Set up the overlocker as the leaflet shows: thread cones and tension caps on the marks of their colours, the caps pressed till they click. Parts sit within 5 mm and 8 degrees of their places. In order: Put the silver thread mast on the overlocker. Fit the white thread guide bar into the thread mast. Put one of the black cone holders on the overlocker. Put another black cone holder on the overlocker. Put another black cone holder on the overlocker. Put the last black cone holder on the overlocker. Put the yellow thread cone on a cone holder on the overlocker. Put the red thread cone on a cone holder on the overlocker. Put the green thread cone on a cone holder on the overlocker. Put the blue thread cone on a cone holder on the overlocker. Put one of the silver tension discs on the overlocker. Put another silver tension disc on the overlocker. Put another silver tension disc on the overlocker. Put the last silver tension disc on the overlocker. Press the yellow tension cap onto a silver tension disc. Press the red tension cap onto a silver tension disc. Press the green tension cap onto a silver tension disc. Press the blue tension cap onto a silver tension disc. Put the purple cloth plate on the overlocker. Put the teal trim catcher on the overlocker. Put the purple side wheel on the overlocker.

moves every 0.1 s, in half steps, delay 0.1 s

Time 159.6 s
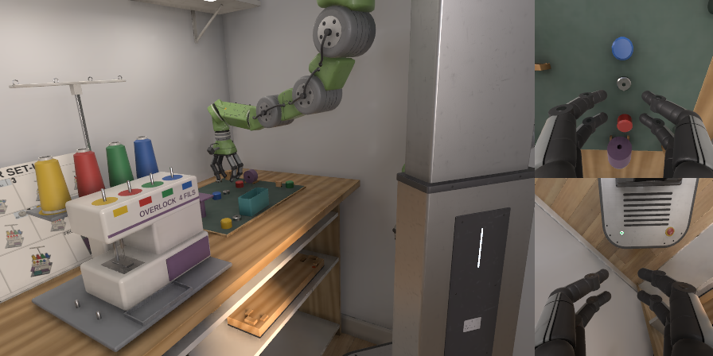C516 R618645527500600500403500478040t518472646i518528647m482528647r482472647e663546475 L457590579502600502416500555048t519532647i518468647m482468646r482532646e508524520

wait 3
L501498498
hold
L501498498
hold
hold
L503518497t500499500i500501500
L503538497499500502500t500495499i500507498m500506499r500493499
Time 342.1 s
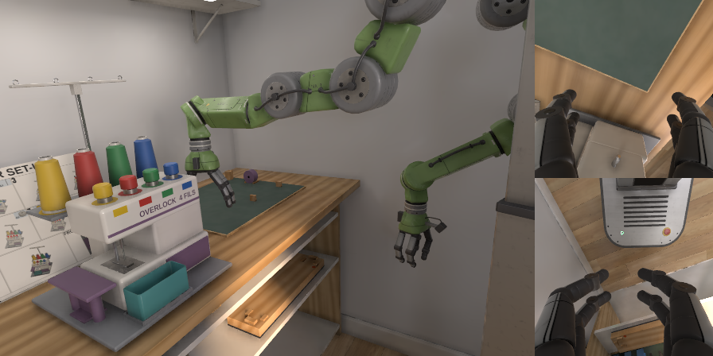C516 R602636485500600500420500440040t518472646i518528647m482528647r482472647e659528458 L452582486499600493598500482126t518575646i518425646m482425646r482575646e514509444

hold
hold
L501498498
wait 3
B502500498
B508498492
B518495483
B528492474
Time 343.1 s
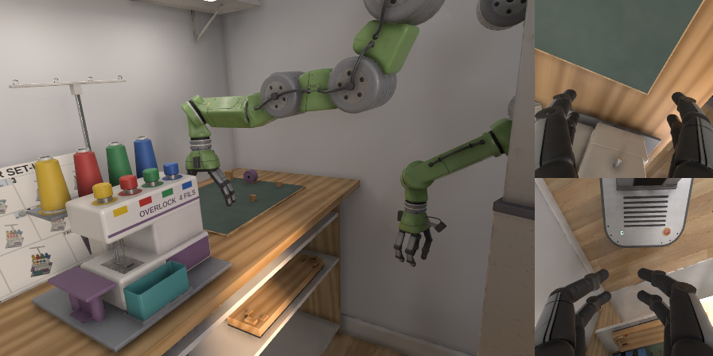C516 R603636487500600501419500441040t518472646i518528647m482528647r482472647e658528461 L452581491499600493598500480126t518575646i518425646m482425646r482575646e513508450

B537489465
B544487458
B550485453
L502500501 B554484450
B555483447
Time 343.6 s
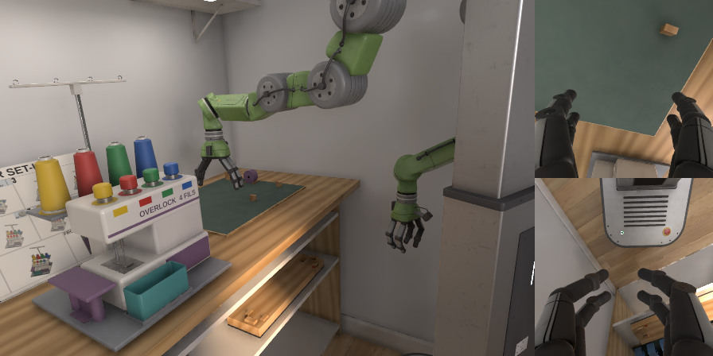C516 R605636509500600500412500453040t518472646i518528647m482528647r482472647e657528472 L456582533498600493594500467126t518575646i518425646m482425646r482575646e510508478

B555483447
B554483448
B551484451
B546486456
B540488463
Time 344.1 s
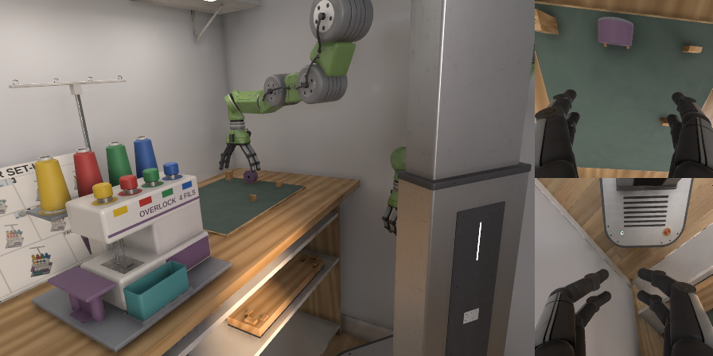C516 R612636537500600500405500470040t518472646i518528647m482528647r482472647e657528491 L471582588497600493587500450126t518575646i518425646m482425646r482575646e514509524

B532491470
B523493478
B513496487
hold
hold
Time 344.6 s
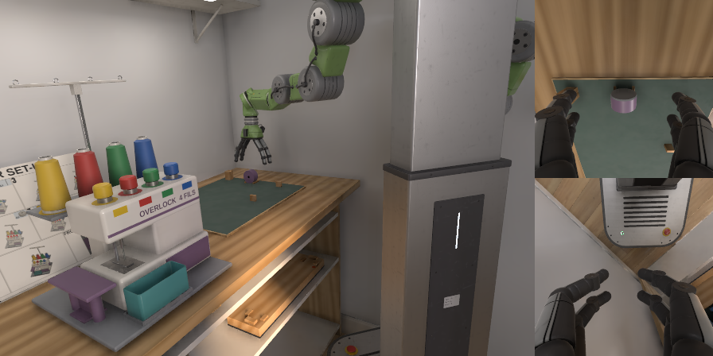C516 R618636549500600500402500478040t518472646i518528647m482528647r482472647e659528501 L481582612496600494582500443126t518575646i518425646m482425646r482575646e520509548

hold
hold
hold
hold
hold
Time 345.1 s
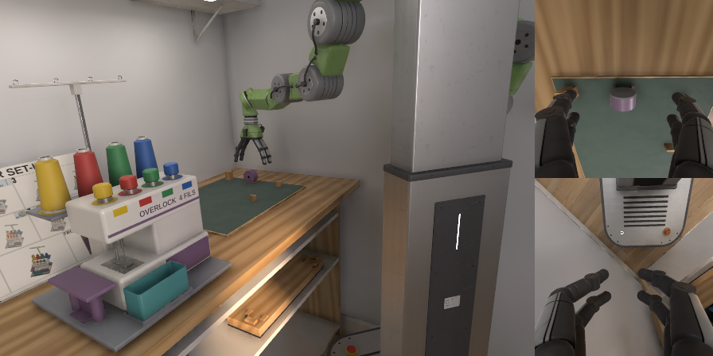C516 R617636549500600500403500478040t518472646i518528647m482528647r482472647e658528501 L481582612496600494582500443126t518575646i518425646m482425646r482575646e520509548

hold
hold
hold
L502494501t500496501i500502501m500502501r500499501
L504492507t500490501i500508501m500508501r500493501
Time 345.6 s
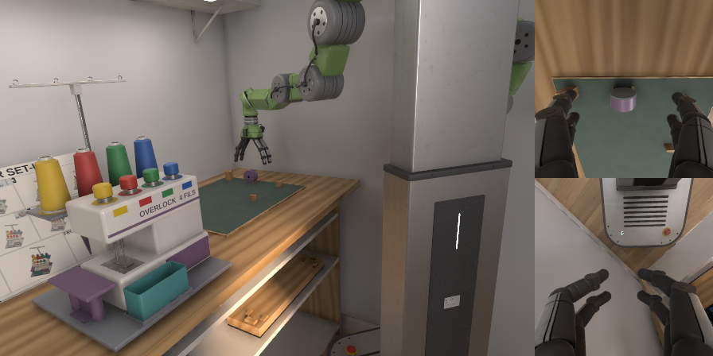C516 R618636548500600500403500478040t518472646i518528647m482528647r482472647e658528501 L481581611496600494582500443126t518574646i518425646m482425646r482575646e520508548

L504496505t500487500i500512500m500512500r500488500
L502502501t500489500i500511500m500512500r500488500
Lt500492500i500510500m500511500r500489500
L501500498t500495500i500511500m500512500r500489500
Lt500496500i500511500m500512500r500489500
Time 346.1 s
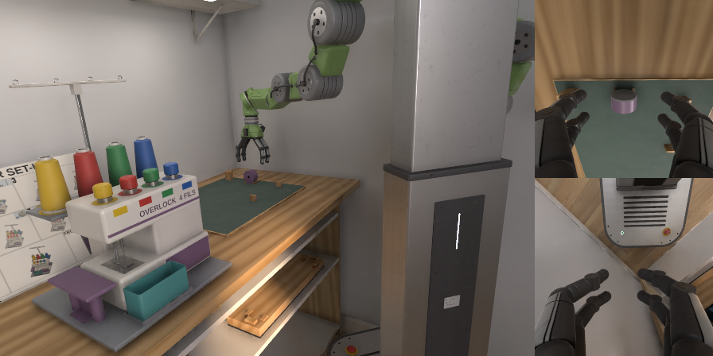C516 R618636549500600500403500478040t518472646i518528647m482528647r482472647e658528501 L481582613496600494582500443099t518558647i518443647m482443647r482557647e520508549

Lt500495500i500511500m500511500r500489500
Lt500494500i500504500m500504500r500496500
Lt500492500i500504500m500503500r500496500
Lt500501500m500503500
Lt500497500i500512499m500513499r500487499
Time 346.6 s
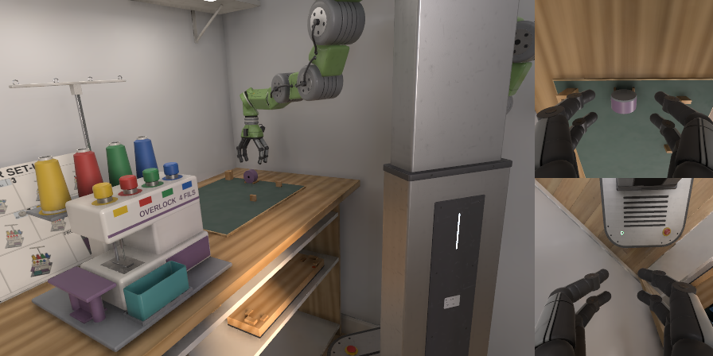C516 R618636549500600500403500478040t518472646i518528647m482528647r482472647e658528501 L481582613496600494582500443082t518550647i518453647m482453647r482548647e520508549

Lt500498500i500501500m500501500r500499500
Lt500495500i500504500m500503500r500496500
L501508498i500496500m500494500r500505500
L499530496502498499500
L498550494
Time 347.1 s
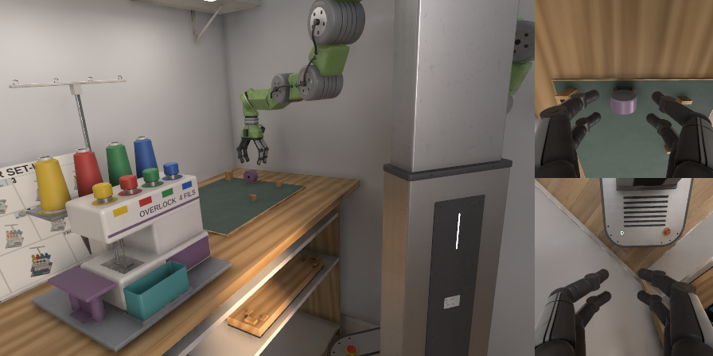C516 R618636549500600500403500478040t518472646i518528647m482528647r482472647e658528501 L481583612496600494582500443074t518547647i518456647m482456647r482544647e520508549

L498560494
L501558498i500499500
L502546499
L502528499
L501512498
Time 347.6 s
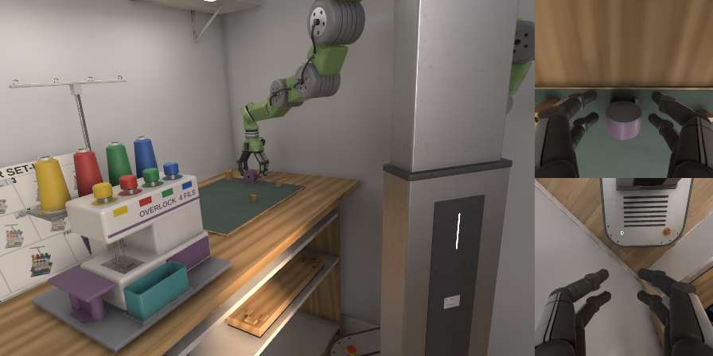C516 R617636549500600500403500478040t518472646i518528647m482528647r482472647e658528501 L481598612497600494583499444076t518546647i518454647m482454646r482546646e518513551

hold
hold
hold
Lt500495500i500505500m500505500r500495500
Lt500490500i500511500m500511500r500489500
Lt500488500i500512500m500512500r500488500
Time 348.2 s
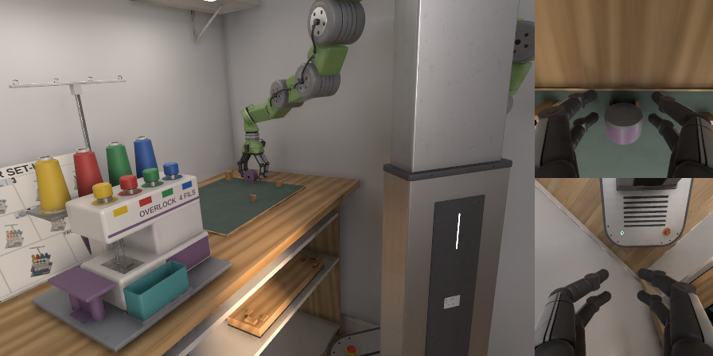C516 R618636549500600500403500478040t518472646i518528647m482528647r482472647e658528501 L481598612496600495583500444074t518545647i518455647m482455646r482545646e519513550

Lt500489500i500511500m500512500r500488500
Lt500494499i500510499m500510499r500490499
Lt500485496i500523494m500523494r500477494
Lt500477492i500533487m500536487r500464487
Li500526490
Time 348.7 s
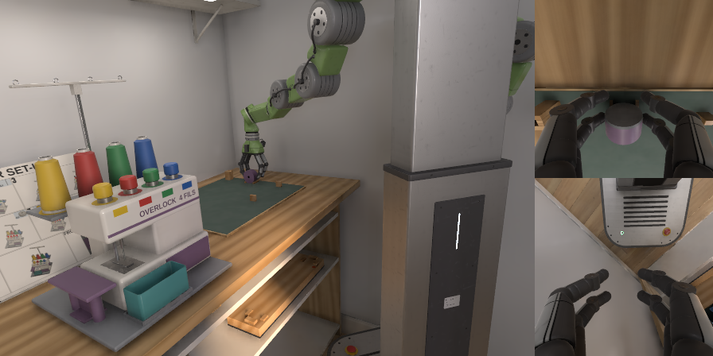C516 R618636549500600500403500478040t518472646i518528647m482528647r482472647e658528501 L481598612496600495583500444028t518524645i518480644m482467646r482533646e519513550

L500486494t500511504i500483506m500503501r500497501
L498462484i500474510
L494452458500498500500m500504501r500496501
L486462421t500505501m500506500r500494500
L482480393m500507499r500493499
